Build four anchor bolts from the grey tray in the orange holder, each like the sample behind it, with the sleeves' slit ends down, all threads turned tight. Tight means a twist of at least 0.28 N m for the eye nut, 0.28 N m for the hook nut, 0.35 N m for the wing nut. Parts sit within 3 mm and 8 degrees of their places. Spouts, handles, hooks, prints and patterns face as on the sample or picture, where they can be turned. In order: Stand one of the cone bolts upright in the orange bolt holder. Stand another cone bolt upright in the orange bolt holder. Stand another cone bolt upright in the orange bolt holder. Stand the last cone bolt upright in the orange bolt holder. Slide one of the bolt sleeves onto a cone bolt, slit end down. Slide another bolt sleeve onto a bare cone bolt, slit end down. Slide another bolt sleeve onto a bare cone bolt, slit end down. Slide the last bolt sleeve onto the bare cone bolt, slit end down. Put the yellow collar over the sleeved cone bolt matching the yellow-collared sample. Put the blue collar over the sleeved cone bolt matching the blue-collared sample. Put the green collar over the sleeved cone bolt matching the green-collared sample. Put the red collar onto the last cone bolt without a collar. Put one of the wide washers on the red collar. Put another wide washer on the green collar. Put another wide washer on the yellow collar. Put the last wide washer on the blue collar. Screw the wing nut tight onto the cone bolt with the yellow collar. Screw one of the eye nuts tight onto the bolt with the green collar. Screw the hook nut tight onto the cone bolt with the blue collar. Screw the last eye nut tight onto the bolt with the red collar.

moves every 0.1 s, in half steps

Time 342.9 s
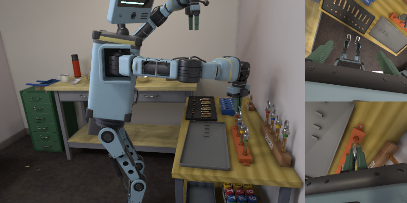C519 R600606519500600500594500534007e533543481 L556505596500600500510500401110e507483646

R500500500500612500500
R500500500500612500500
R500500500499612502500
R500500500499612502500e500496503
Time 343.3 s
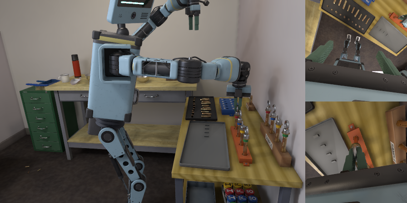C519 R600606519500600500588499453007e533543481 L556505596500600500510500401110e507483646

R500500500500612500500
R498500499500610500500
R498500499500612500500e500498500
R500500500500612500500
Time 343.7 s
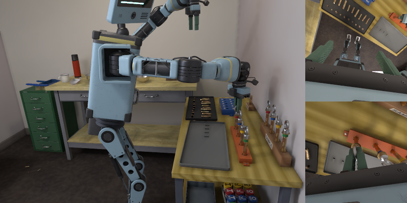C519 R600606518501600500526500403007e533543481 L556505596500600500510500401110e507483646

R499500502500612500500
R499500502500610500500
R500500500502612501500e500498500
R500500500502612501500
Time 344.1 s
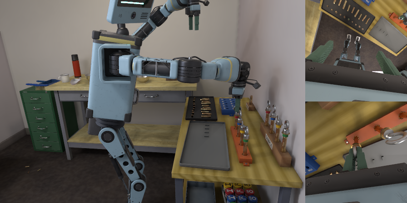C519 R600606518501600500447500416007e533543481 L556505596500600500510500401110e507483646

R499500502502612501500
R499500502500610500500e500498500
R499500502500610500500
R500500500502612501500
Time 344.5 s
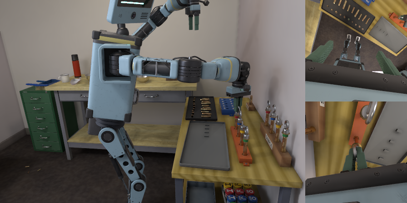C519 R600606518500600499402500481007e533543482 L556505596500600500510500401110e507483646

R500500500503612500500
R499500502501612498500e500498497
R499500502500602500500
R500500500500580500500
